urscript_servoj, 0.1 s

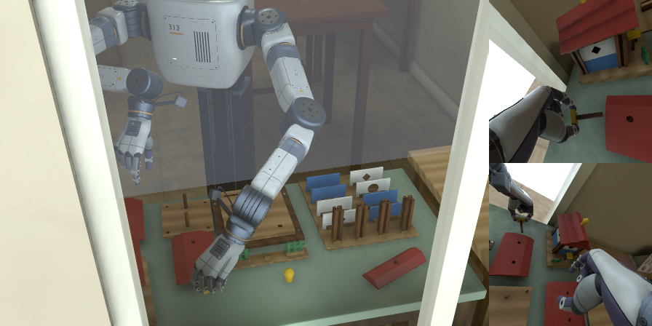R joints 88 18 -88 102 51 -88 84, 558 22 200, 0 0 -100, 100 0 0, 32, tips 15 14 124, 16 79 125, 6 44 74, -10 40 66, -22 39 60. L joints 65 30 -60 45 84 -52 -23, 745 259 58, -3 -11 -99, -89 46 -3, 10, tips 13 -32 125, 24 -69 125, 6 -44 75, -10 -40 66, -21 -39 59. Torso joints 704. Base. Camera 1620 657 1066, -77 -27 -57, -30 95 -4
servoj([1.5307, 0.3069, -1.5303, 1.7767, 0.8935, -1.5385, 1.4680]) # right
rq_move(169) # right
set_thumb([0.015, 0.014, 0.124]) # right
set_index([0.016, 0.079, 0.125]) # right
set_middle([0.006, 0.044, 0.074]) # right
set_ring([-0.010, 0.040, 0.066]) # right
set_little([-0.022, 0.039, 0.060]) # right
servoj([1.1353, 0.5288, -1.0516, 0.7868, 1.4669, -0.9020, -0.4072]) # left
rq_move(229) # left
set_thumb([0.013, -0.032, 0.125]) # left
set_index([0.024, -0.069, 0.125]) # left
set_middle([0.006, -0.044, 0.075]) # left
set_ring([-0.010, -0.040, 0.066]) # left
set_little([-0.021, -0.039, 0.059]) # left
set_torso([0.704])
set_base([0.000, 0.000, 0.0000])

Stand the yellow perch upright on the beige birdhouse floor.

servoj([1.5312, 0.3068, -1.5302, 1.7783, 0.8934, -1.5397, 1.4692]) # right
rq_move(170) # right
set_index([0.016, 0.080, 0.125]) # right
set_ring([-0.010, 0.041, 0.066]) # right
set_little([-0.022, 0.040, 0.060]) # right
servoj([1.1420, 0.5675, -1.0833, 0.8655, 1.4511, -0.8840, -0.3528]) # left
rq_move(255) # left
set_thumb([0.014, -0.037, 0.124]) # left
set_index([0.023, -0.064, 0.124]) # left
set_middle([0.006, -0.044, 0.074]) # left
set_little([-0.021, -0.039, 0.060]) # left
set_base([0.000, 0.000, 0.0001])
